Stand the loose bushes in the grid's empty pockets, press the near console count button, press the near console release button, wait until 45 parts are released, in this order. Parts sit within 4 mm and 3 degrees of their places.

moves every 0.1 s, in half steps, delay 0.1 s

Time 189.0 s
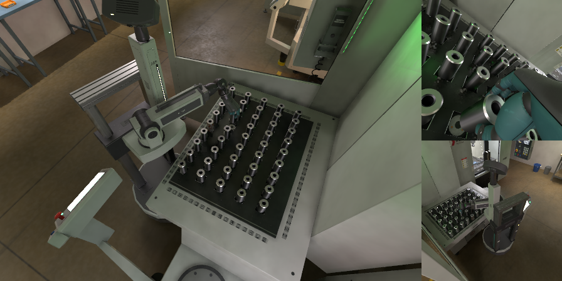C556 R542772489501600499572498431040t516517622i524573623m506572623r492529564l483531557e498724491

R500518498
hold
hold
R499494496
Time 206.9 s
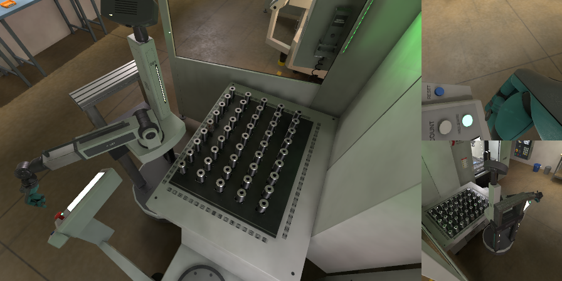C556 R282785343553580472417543464000t521545583i517553620m506537588r491532579l481532571e300734382

Rt495452535i503541499m499556532r497549542l492536534
Rt496452519i503531497m500551520r498565529l491559525
Rt499473505i502517497m499532505r499550511l494558508
Rt499487499i502510497m500518499r499530498l501534496
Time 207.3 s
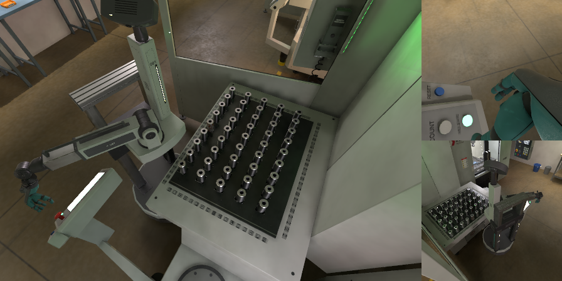C556 R282785343553580472417543464081t516498623i519596621m505592624r488585623l471576606e300734382

Rt500495499m499510499r500513497l501515494
Rr500508498l501506497
Rt500499500
Rm500501500l500502499
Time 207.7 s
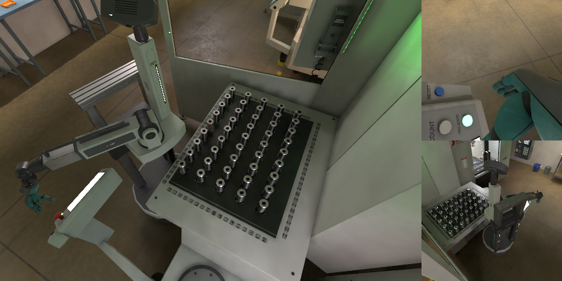C556 R282785343553580472417543464093t515490622i521603619m504605623r488605620l472601599e300734382

hold
hold
hold
hold
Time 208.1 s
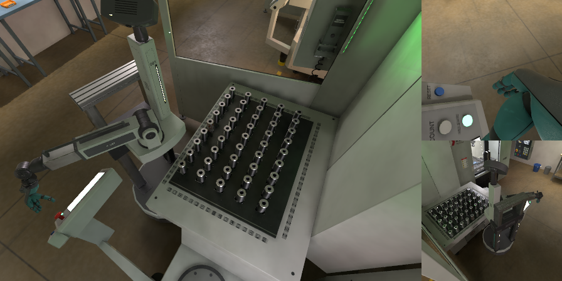C556 R282785343553580472417543464093t515490622i521604619m504605623r488606619l472602598e300734382

hold
hold
hold
hold
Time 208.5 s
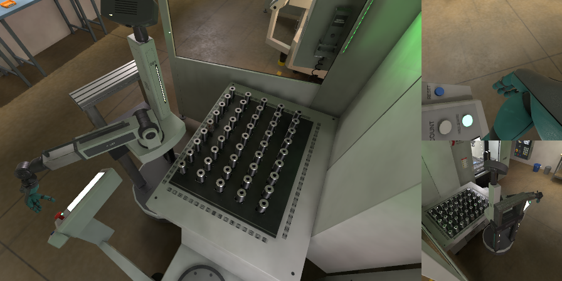C556 R282785343553580472417543464093t515490622i521604619m504605623r488606619l472602598e300734382

done
